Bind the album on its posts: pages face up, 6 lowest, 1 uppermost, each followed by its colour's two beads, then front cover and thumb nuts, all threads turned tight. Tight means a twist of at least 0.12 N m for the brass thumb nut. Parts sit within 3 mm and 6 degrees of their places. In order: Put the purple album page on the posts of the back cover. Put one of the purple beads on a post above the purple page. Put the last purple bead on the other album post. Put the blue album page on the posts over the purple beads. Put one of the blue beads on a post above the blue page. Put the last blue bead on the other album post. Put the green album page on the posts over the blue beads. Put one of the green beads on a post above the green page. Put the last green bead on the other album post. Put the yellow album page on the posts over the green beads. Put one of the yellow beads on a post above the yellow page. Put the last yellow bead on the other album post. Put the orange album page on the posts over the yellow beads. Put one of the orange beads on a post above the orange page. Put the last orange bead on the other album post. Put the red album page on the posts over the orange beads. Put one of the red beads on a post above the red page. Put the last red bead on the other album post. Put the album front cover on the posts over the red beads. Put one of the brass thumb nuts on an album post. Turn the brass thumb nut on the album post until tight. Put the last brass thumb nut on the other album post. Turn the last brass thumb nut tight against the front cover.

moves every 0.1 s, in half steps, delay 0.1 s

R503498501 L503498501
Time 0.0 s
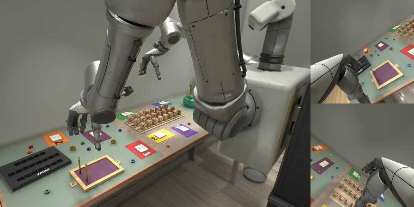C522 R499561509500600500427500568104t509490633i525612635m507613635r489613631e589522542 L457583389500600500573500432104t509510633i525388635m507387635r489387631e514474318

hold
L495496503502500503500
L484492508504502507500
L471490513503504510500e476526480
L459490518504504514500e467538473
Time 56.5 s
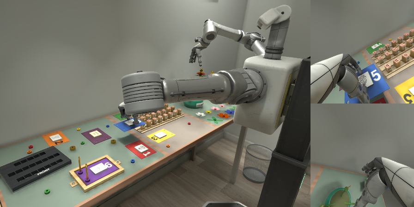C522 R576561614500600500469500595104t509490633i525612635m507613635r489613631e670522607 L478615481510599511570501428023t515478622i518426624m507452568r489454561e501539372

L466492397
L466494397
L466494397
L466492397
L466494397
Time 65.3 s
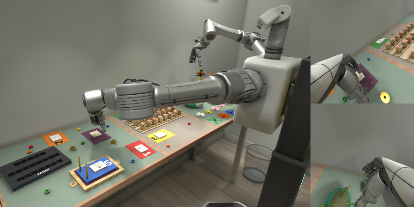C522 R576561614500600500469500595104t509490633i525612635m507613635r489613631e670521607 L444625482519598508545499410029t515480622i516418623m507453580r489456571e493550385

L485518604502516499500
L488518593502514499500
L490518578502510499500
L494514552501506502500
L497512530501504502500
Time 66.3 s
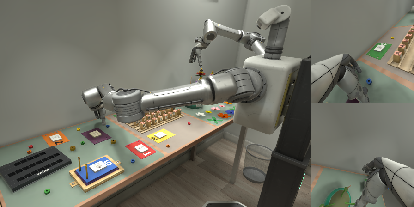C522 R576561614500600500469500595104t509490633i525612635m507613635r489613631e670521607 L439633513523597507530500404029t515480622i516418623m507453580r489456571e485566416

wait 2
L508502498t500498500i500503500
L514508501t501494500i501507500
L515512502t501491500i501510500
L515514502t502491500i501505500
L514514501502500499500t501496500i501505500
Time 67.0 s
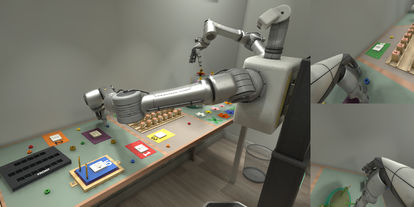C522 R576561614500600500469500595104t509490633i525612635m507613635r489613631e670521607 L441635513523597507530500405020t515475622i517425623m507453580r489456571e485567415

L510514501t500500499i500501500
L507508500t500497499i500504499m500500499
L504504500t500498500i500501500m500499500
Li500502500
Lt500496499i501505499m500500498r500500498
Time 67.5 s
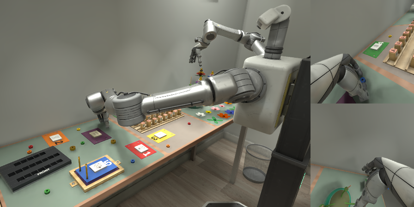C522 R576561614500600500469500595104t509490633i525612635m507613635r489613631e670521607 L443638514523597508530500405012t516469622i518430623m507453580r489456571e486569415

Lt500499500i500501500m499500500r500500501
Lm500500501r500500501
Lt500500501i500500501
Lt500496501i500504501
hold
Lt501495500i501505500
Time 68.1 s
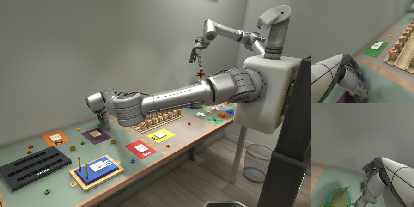C522 R576561614500600500469500595104t509490633i525612635m507613635r489613631e670521607 L443638514523597508530500405008t517467622i518432624m507453580r489456571e486569415

Lt501494500i501506500
Lt501494500i501506500
Lt500498499i500502499
Lt500496497i500504497m500500498r500500498
L500498500m500500496r500500497
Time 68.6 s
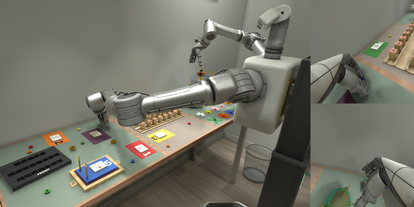C522 R576561614500600500469500595104t509490633i525612635m507613635r489613631e670521607 L443638514523597508530500405001t517462624i519437625m507453580r489456571e486569415

L500488500r500500497
L502476496m500500497r500500497
L502464485m500500497r500500497
L501458467e497472476
L499460440e501464455
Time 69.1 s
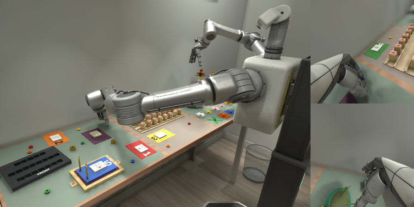C522 R576561614500600500469500595104t509490633i525612635m507613635r489613631e670521607 L443634513523597507530500405002t517463622i519436624m507453576r489456567e486567413

L498466415e509470437
L499474401t500496499m500500499r500499499e513474432
L497476397499502498500
L497480397
L497482397
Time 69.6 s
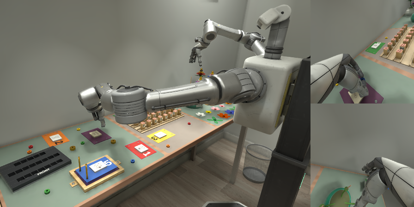C522 R576561614500600500469500595104t509490633i525612635m507613635r489613631e670521607 L442626493523597508530501405002t517463622i519436624m507453574r489456565e489557395

L497482397
L497480397
L497480397
L497482397
L497482397
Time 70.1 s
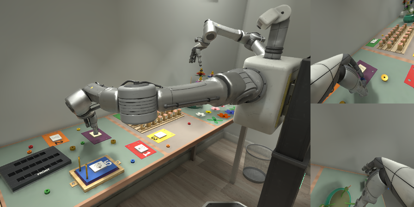C522 R576561614500600500469500595104t509490633i525612635m507613635r489613631e670521607 L441621462523597507529500404002t517463622i519437624m507453573r489455565e497548377

L498480399
L498480399e525464471
L498480399e522462478
L498480399
L497484402
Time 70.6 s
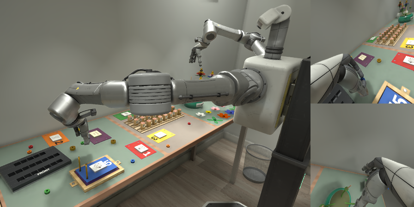C522 R576561614500600500469500595104t509490633i525612635m507613635r489613631e670521607 L440616434523597507529500404002t517463622i519437624m507453573r489455565e504537367

L498486415
L501490434
L501494455
L502498473
L502500485498502501500
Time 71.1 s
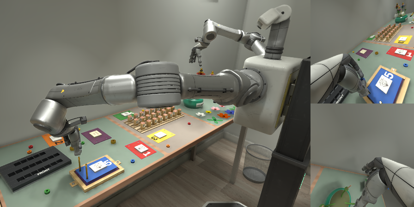C522 R576561614500600500469500595104t509490633i525612635m507613635r489613631e670522607 L439613414523597507529500404002t517463622i519437624m507453573r489455565e508532364

L503500493
L503500498
hold
hold
hold
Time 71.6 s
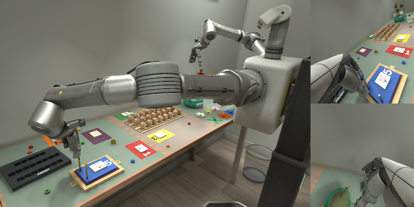C522 R576561614500600500469500595104t509490633i525612635m507613635r489613631e669522607 L439614411523597507528500404002t517463622i519437624m507453573r489455565e509532363

hold
L504502502502500499500
L505506501503500498500
L505506501
L503506501
L503504501
L504502500
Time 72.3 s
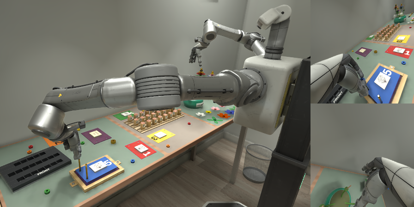C522 R576561614500600500469500595104t509490633i525612635m507613635r489613631e669521607 L439616412524597508528501404002t517463622i519437624m507453573r489455565e508534364

L504502500
L502504499
L502508499
L503514501
L503520501t500496499i501504498
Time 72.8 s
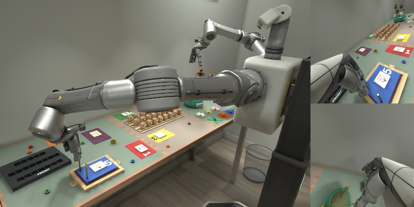C522 R576561614500600500469500595104t509490633i525612635m507613635r489613631e670522607 L439618412524597508528501404002t517463622i519437624m507453573r489455565e508535364

L503526501
L504532500t500496499
L503534498t500496499
L502530499500500500500t499496499
L503526501t499496499
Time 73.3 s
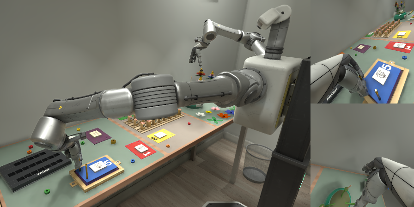C522 R576561614500600500469500595104t509490633i525612635m507613635r489613631e670522607 L439625412524597508528501404002t517463623i519437624m507453573r489455565e506540364

L503520501t499496498
L503514501t499495498
L503508501t499496498
Lt499496499
L503500501t499496499
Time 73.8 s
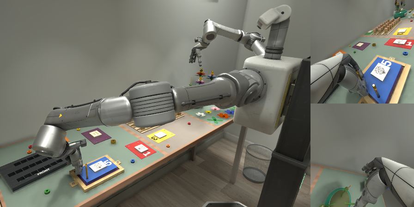C522 R576561614500600500469500595104t509490633i525612635m507613635r489613631e670522607 L439632412524597508528501404002t517463623i519437624m507453573r489455565e506544365

Lt499496499
Lt499495498
Lt499495498
Lt499497499i500503499
L503498498t500499500i500501500
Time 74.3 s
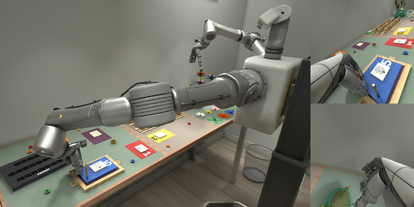C522 R576561614500600500469500595104t509490633i525612635m507613635r489613631e670522607 L439632412524597508528501404002t517463623i519437624m507453573r489455565e506545365

Lt500501500i500499500
hold
L503498501t500502500
Lt499504500i499496500m500500503r500501503
L503494501t499506500i499493500m500500505r500501504
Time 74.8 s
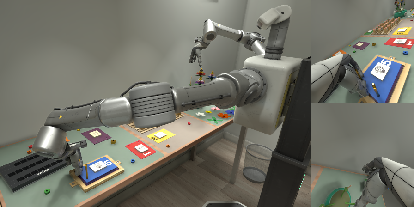C522 R576561614500600500469500595104t509490633i525612635m507613635r489613631e670522607 L439632412524597508528501404004t517464623i519436624m507453573r489455565e506545365

L503480501t499507500i499492500m499500505r500501505
L503462501m499500504
L503440498r500500502
L508426502m500500501r500500501
L534438517500506500500
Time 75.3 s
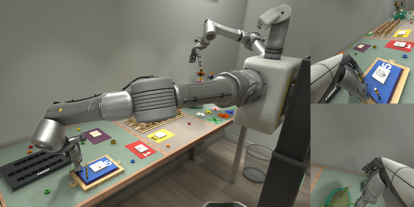C522 R576561614500600500469500595104t509490633i525612635m507613635r489613631e670521607 L439625412524597508528501404015t516472623i518427624m506453580r489457570e507540364

L564466534500510500500
L582498544500512500500
L587520548500514500500
L589530547500514500500
L588532546500514500500
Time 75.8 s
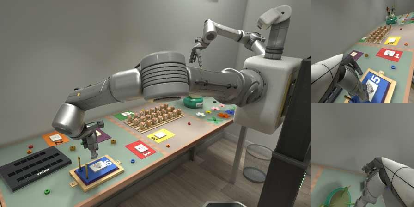C522 R576561614500600500469500595104t509490633i525612635m507613635r489613631e669522607 L455619421524597505520500402016t516472623i518427624m507453580r489457571e512526362

L586532547500514500500
L583530546500514500500
L572528539500512500500
L557526529501510502500
L539520519
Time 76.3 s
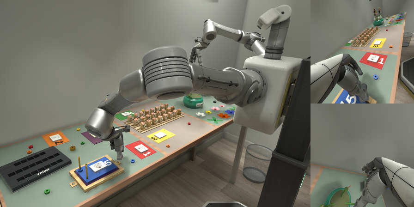C522 R576561614500600500469500595104t509490633i525612635m507613635r489613631e669521607 L477628433524597501507499400016t516472623i518427624m507453580r489457571e513525361

L523514512502504499500
L510508506
L505504501500500500500
hold
L502500499
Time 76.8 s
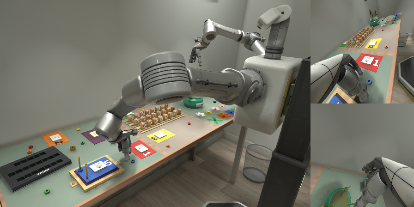C522 R576561614500600500469500595104t509490633i525612635m507613635r489613631e669522607 L482632436524597501503500400016t516472623i518427624m507453580r489457571e512527361

hold
hold
hold
L509502499t500498499i500501499
L513508499t500495499i500504499m500500499r500500499
L516512500t500498500i500502500m500500501r500500501
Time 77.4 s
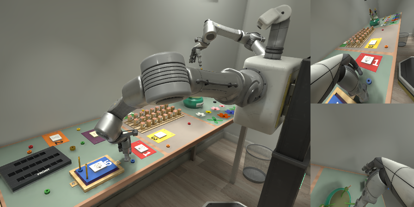C522 R576561614500600500469500595104t509490633i525612635m507613635r489613631e669522607 L483633436524597501504500400015t516472623i518427624m507453580r489457571e512528361

L516514500t500498500i500501500m500500501r500500501
L513514499m500500501r500500501
L511512498i500501500
L507508500
L504504500
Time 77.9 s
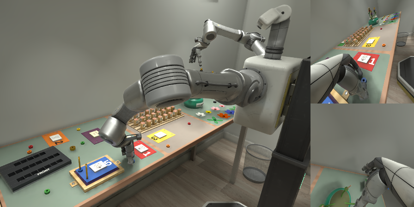C522 R576561614500600500469500595104t509490633i525612635m507613635r489613631e669522607 L486637436524597501504500400011t517468622i518429623m507453580r489457572e512529361

hold
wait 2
Lt500497500i500503500
L502500499t501495500i501505500
hold
Lt501495500i501505500
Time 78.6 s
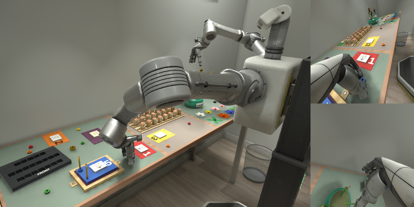C522 R576561614500600500469500595104t509490633i525612635m507613635r489613631e669522607 L487638436524597501504500400009t517467622i518431624m507453580r489457572e512530360

Lt501495500i500505500
Lt501495500i500505500
Lt500499499i500501499
L503498501t500497498i500503498m500500498r500500498
L503494501m500500497r500500497
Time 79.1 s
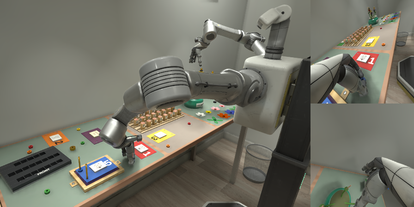C522 R576561614500600500469500595104t509490633i525612635m507613635r489613631e669522607 L486638436524597501504500400001t518462623i519436624m507453580r489457572e512530360

L502484499t500496499i500504499m500500496r500500497
L497472495m500500497r500500497
L491460489500496500500m500500497r500500497
L476452475500492500500
L456452457500490500500t500496499i501504498m500500498r500499498
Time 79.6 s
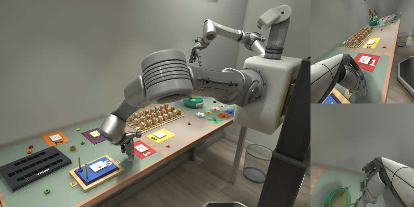C522 R576561614500600500469500595104t509490633i525612635m507613635r489613631e669522607 L485633435524597501505500400002t518462622i518436624m507453575r489457567e513525361

L441458444500488500500
L435464438500488500500
L432466436500488500500
L432466436500488500500
L434466437500488500500
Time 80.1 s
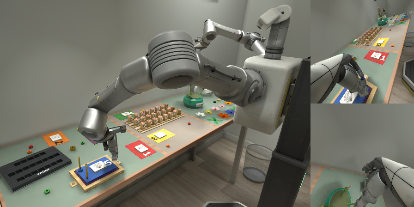C522 R576561614500600500469500595104t509490633i525612635m507613635r489613631e669522607 L471623422523597504515500401002t518462623i519436624m507453574r489456565e516517361

L435468438497488499500
L441474444498488501500
L453478453500490500500
L468484466500494500500
L479492480498496501500
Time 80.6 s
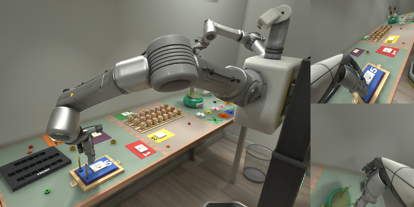C522 R576561614500600500469500595104t509490633i525612635m507613635r489613631e669522607 L452614405523597507527500404001t518462623i519436624m507453574r489456565e515520361

L488496488
L496498493
L501500497
hold
hold
